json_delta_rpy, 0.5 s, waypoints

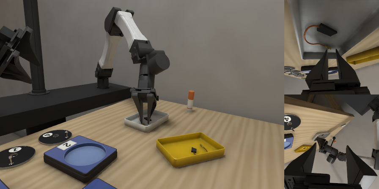R 227 -134 181, 28 79 -54, -56 59 58, 75. L 496 103 24, 30 -49 -82, 90 42 8, 20. Camera 817 -377 269, -56 79 -25, 81 59 5

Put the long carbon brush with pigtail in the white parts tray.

{"right": {"position": {"x": -0.2, "y": 0.0, "z": 0.1}}, "left": {"position": {"x": -35.1, "y": 22.0, "z": 90.6}, "rotation": {"roll": -1.1, "pitch": -0.7, "yaw": 8.4}, "grip": 0.75}}
